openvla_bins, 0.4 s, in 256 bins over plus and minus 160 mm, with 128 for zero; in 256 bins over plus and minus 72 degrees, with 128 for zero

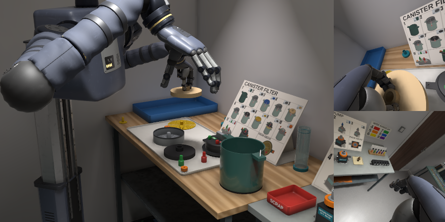R 51 -60 890, 1 95 31, 95 8 -29, 96, tips 15 -12 123, 21 106 124, 4 106 125, -13 107 122, -28 104 102. L 89 -109 1769, 1 95 31, -44 28 -85, 27, tips 15 -25 124, 23 -66 125, 6 -68 126, -10 -42 56, -22 -41 51. Base. Camera 1578, -1 -95 -31

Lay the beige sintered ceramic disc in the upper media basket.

128 128 128 128 128 128 255 128 128 128 128 128 128 128 128 128 128 128 128 128 128 128 174 142 71 129 152 136 31 127 127 128 128 128 128 128 128 128 128 128 128 128 128 128 128 128 128
